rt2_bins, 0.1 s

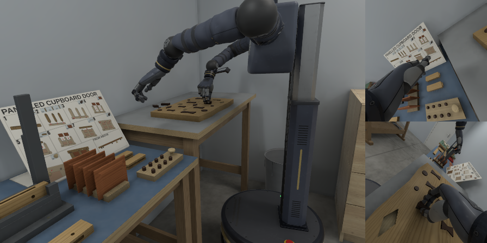R 352 -95 886, 1 7 -100, 18 98 7, 8, tips 15 36 124, 23 60 125, 6 58 125, -10 42 56, -22 42 51. L 467 385 972, 0 0 -100, -100 0 0, 0, tips 64 -96 80, 23 -81 105, 5 -84 111, -13 -78 106, -32 -69 91. Base. Camera 92 1173 1133, 30 -91 -27, -95 -30 -5

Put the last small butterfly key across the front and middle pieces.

0 127 128 128 128 128 128 255 128 128 128 128 128 128 128 128 128 128 128 128 128 128 128 128 128 128 128 128 128 255 128 128 128 128 128 128 128 128 128 128 128 128 128 128 128 128 128 128
